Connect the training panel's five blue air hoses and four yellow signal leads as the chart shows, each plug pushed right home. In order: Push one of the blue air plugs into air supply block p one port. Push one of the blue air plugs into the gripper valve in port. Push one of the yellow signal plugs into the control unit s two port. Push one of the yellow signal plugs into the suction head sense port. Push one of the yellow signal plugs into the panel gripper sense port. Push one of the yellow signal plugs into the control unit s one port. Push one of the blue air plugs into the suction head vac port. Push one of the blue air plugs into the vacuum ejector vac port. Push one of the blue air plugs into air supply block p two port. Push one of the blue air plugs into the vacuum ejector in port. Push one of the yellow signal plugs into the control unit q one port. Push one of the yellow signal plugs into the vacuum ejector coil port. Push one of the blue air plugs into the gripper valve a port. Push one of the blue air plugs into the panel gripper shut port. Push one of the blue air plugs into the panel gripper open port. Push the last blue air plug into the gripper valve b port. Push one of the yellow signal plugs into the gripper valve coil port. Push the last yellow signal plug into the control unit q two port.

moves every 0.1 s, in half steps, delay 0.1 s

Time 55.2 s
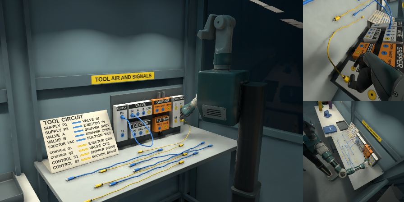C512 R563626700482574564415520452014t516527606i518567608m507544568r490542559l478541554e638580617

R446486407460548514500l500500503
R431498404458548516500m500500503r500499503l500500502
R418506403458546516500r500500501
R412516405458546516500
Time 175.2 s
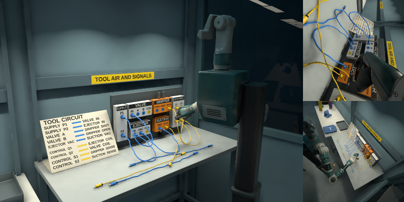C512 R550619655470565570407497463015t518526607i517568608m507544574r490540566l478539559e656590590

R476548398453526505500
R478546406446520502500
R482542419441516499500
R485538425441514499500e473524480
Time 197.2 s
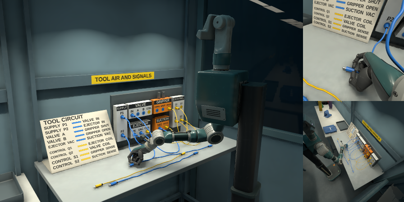C512 R475664578468588465433505574001t517536606i521560607m507544571r490540563l479540556e590618585

Rt503520487i503482489m500500497r500500497l500500498
hold
Rt504521486i504481489m500500497r500501497l500501498
R501498496
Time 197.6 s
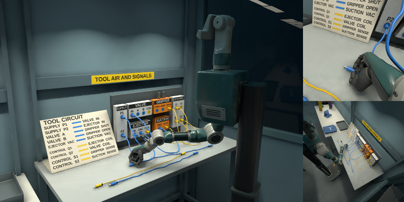C512 R475664578468588465433505574001t517536607i519560607m507544567r490540560l478540554e590618585

R501496496m500500497r500501497l500501498
R499494497
R501492498
R501492498i504481488m500501499r500501499
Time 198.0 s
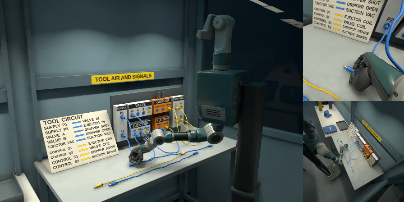C512 R475663578468588465433505574001t517536607i518560608m507544563r490541557l478542552e590618585

hold
R499496497
hold
hold
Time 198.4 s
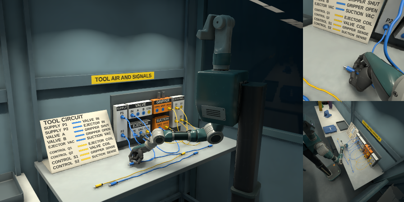C512 R475662578468588465433505574001t517536607i519560608m507545563r490542556l478542551e590618585

hold
Rt503520486i503483489m500500501r500501500
Rt502511494i502490494m500499504r500499502l501499502
R501496496t500498498i499502499m500498508r500498506l500499503
R502494497t500491499i499508500m500500507r500498508l500498504e499496509
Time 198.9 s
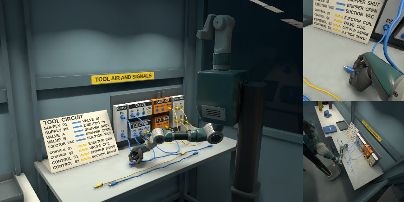C512 R475662578468588465433505574001t517536607i519560608m507544564r490542557l478541552e590618585

R504482498t500490500i498509501m500500506r500499507l500499503
R510470499m500500505
R526476498t500497500i499501500l500500502
R535490494
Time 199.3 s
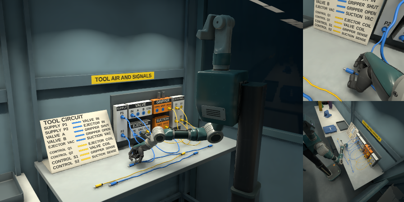C512 R476658578468588465433505574014t517526607i517568608m507543573r490540565l478540556e591617587

R525498495
Rl501500502
R499500497t500501500
hold
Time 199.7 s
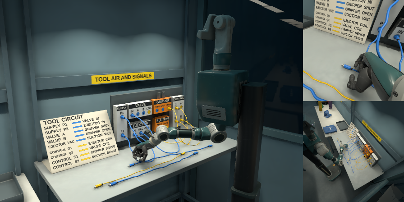C512 R481657578468588465433505574014t517526606i517568608m507543575r490540566l478540558e595617587

hold
hold
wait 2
R486508496500504500500
R472516496500506500500
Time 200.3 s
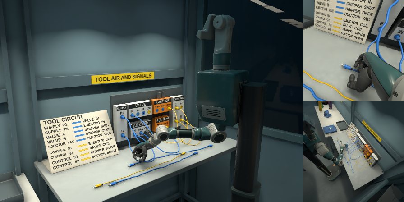C512 R480657578468588465433505574014t517527606i517568608m507543575r490540566l479540559e595617587

R469520496503506499500
R475522498503506499500
R488522497
R497522498500502500500
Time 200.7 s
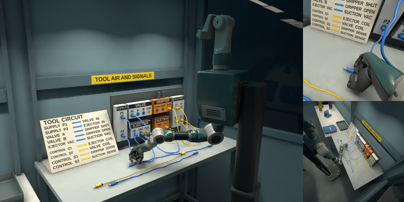C512 R475661578467588467436505577014t517527606i517567608m507543575r490540566l479540559e590618583

R499522497
R501518496
R502510494
R502506494
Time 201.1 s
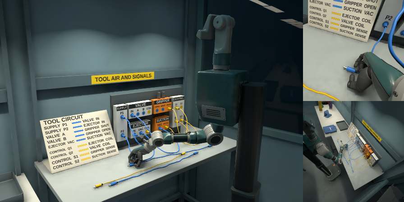C512 R474665578467588467437505577014t517527606i517567608m507543575r490540566l479540559e589619582

Rl500499501
hold
hold
R502504494t500504500i500496500
R502502494t500505500i500495500
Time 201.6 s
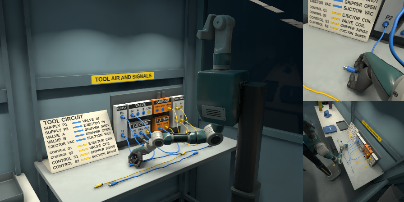C512 R474665578467589467437505577013t517527606i517567608m507543575r490540566l479539560e589619582

R502500494i500495500
R502500494i500495500
Rt500501500i501495500
Rt500502500i501495500
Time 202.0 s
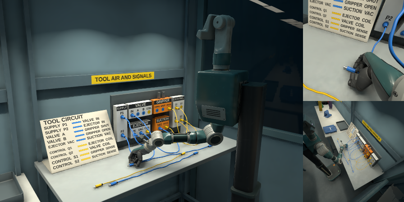C512 R474665578467589467437505577005t517532606i518562608m507543575r490540566l479539560e589619582

Rt500503500i501495500
Rt500499499i500499499
R503498492t501508496i501492495m500500498r500500498l500501498
R509480487t502516491i503485490m500500497r500500497l501500497
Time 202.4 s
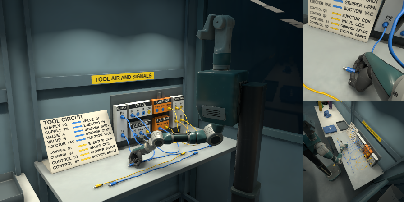C512 R474665578467588467437505577003t517532607i519558608m507543575r490540566l479539560e589619582

R517462475500502500500t503521488i504481487m500500497l501500497e515502503
R538456446497504501500m500500497r500500497l501500497e530508487
R561458423497508501500m500500497r500500497e550516464
R580446430497520501500i504480486m500500497r500500497l500500498e565516449
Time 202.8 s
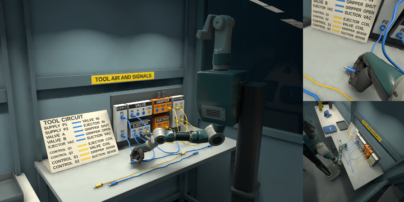C512 R478659572466588467438505578001t518535606i519558608m507543571r490541564l479539556e592620581

R589430460494532501500m500500497r500500497l500500498e566512448
R585418506491546503500e559508455
R576414545489554502500t502519488m500500497r500501497l500501498
R563416568487556501500
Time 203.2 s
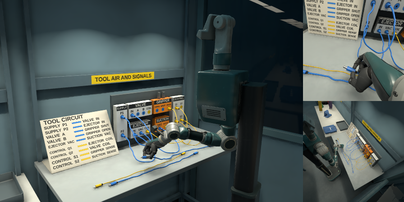C512 R495644564458586471456508589000t518535606i519558609m507543567r490540560l479539554e606622570

R554420574487556501500m500500497r500501498l500501498e497504479
R539430576490556501500e476500511
R525438579490554501500m500501498r499501498l500501499e455500521
R509446580490552501500e440502511
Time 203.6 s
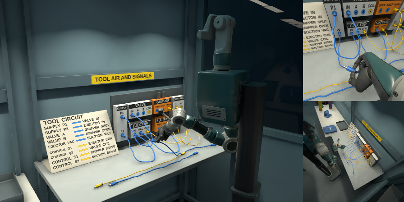C512 R507628580447583483495517598000t518535606i519558609m507543564r490541557l479540552e607623567

R497454580492550502500e428500503
R487462580492548502500e419496506
R480466580492546502500t502517489i504481487m500501500r500501499l500501500e416490511
R478468581492544502500t502518489e414484517
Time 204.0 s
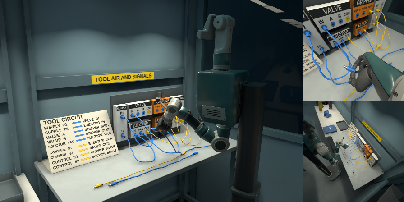C512 R506618598442582497530524592001t518535606i519558609m507544563r490542556l478541551e593623569

R476470580493544500500t502519488i504480486e415478523
R475472577493544500500
R471474577492540502500e416470511
R469482573494534501500e423468511
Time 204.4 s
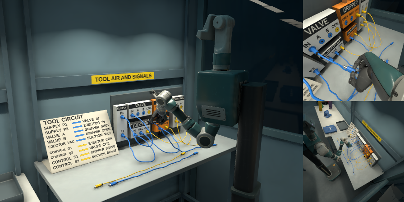C512 R501611616443581511558530576001t518535606i519558609m507545563r490543556l478542551e574619573

R465488568497528501500e444466535
R462494564497520501500e461464551
R462500561497514501500e467466546
R462506554
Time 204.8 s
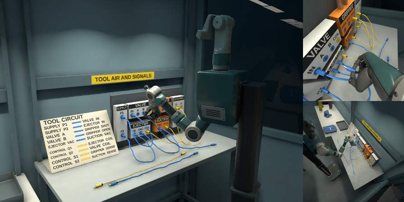C512 R493609632446582519572533561001t518535606i519558609m507545563r490543556l478542551e561611579

R462508542502502501500
R472506527
R486504514
R493502507
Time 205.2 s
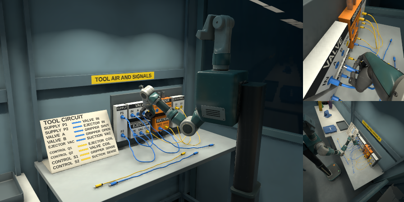C512 R486611643446582521574534558001t518535606i519558609m507545563r490543556l478542551e556606584

R495500504
hold
hold
R501498496
